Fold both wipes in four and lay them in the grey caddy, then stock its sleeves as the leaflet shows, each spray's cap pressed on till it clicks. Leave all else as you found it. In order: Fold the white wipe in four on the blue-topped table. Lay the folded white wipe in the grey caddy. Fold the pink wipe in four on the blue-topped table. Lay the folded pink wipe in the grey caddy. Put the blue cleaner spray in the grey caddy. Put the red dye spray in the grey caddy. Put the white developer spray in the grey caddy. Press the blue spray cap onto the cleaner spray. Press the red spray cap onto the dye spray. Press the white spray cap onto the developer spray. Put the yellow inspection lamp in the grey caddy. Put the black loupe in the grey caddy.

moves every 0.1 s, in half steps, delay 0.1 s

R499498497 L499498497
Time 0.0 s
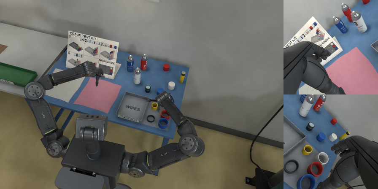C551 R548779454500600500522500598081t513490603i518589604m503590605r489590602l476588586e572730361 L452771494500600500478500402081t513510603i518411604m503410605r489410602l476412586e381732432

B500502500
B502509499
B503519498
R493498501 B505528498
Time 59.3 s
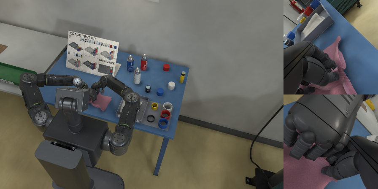C551 R438832515500600500405500532000t514530605i519543606m504542605r489538602l477540591e506774453 L433832498500600500402500518000t512470605i519457606m504458606r489461603l477460592e348763473

R502380496 L501380498
R502392496 L501394498
R502412496 L501414498
R502444496 L502446496
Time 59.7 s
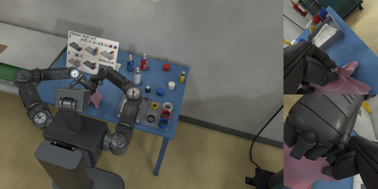C551 R438812515500600500405500532000t514530605i519543606m504542605r489538602l477540591e508762453 L433811497500600500402500518000t512470605i519457606m504458606r489461603l477460592e345754471

hold
hold
hold
hold
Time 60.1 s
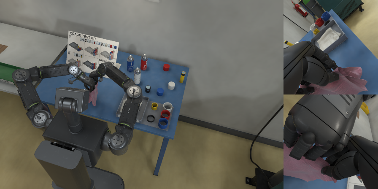C551 R438805515500600500405500532000t514530605i519543606m504542605r489538602l477540591e508759453 L433805497500600500402500519000t512470605i519457606m504458606r489461603l477460592e345752470

hold
hold
hold
hold
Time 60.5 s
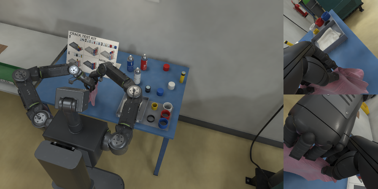C551 R437805515500600500405500532000t514530605i519543606m504542605r489538602l477540591e508759453 L433805497500600500402500519000t512470605i519457606m504458606r489461603l477460592e345752470

hold
hold
hold
hold
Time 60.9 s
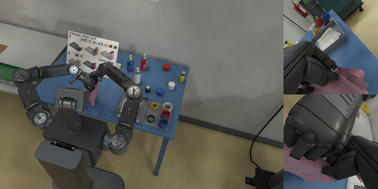C551 R438805515500600500405500532000t514530605i519543606m504542605r489538602l477540591e508759453 L433805497500600500402500519000t512470605i519457606m504458606r489461603l477460592e345753470

hold
hold
R534512489e528502493 L533512491e527492517
R569526484e558510485 L567526483
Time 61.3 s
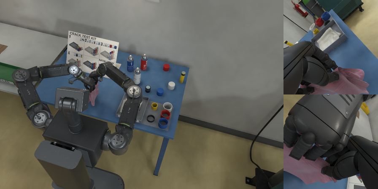C551 R438805515500600500405500532000t514530605i519543606m504542605r489538602l477540591e508759453 L433805497500600500402500519000t512470605i519457606m504458606r489461603l477460592e345753470

R604538475e589514470 L604538475
R621544472500502500500 L621544472499502502500
R623546471 L623546471
R622544470 L620546469500502500500e612508543
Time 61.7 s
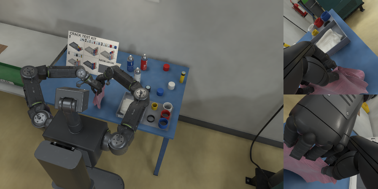C551 R452811512500600500405500532000t514530605i519543606m504542605r489538602l477540591e521761449 L447810494500600500402500519000t512470605i519457606m504458606r489461603l477460592e357751477

R613538471 L614540469e610502533
R606532470 L606534470
R602526470500500500500 L603528468
R601524472e557514454 L600524469
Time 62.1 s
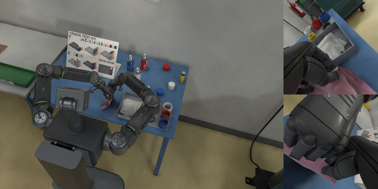C551 R474818507500600500406500533000t514530605i519543606m504542605r489538602l477540591e538766438 L469818489499600499402499520000t512470605i519457606m504458606r489461603l477460592e380752483

R599522471 L600524469
R599524471 L599524471
R597524472 L599524471e601518496
R598524473 L599524471e604520491
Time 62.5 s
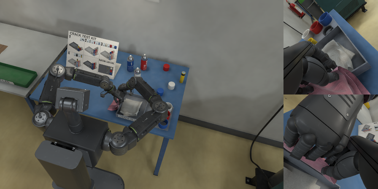C551 R489822502500600501406499533000t514530605i519543606m504542605r489538602l477540591e546768431 L484822485499600499402499520000t512470605i519457606m504458606r489461603l477460592e392753484

R597526472 L598526470
R596530474 L595532471
R586536476 L587536474
R576540478e517516473 L577540476
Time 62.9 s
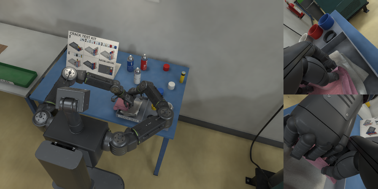C551 R506827498499600501406499533000t514530605i519543606m504542605r489538602l477540591e552771423 L501827480499600499402499520000t512470605i519457606m504458606r489461603l477460592e410757482

R561540482e509508485 L562542480e560556479
R546536486m500495498e506514487 L547538484t502483494i497510496m500505497e544560481
R527524490t500512495i499496498m499500499r499505501l498505501 L527526490t502489496i498504498m500500498r500496500l499496500
Rt499500498i499508501m499510500r500511501l498511501 Lt501501499i499493500m500490500r499485502l498487501
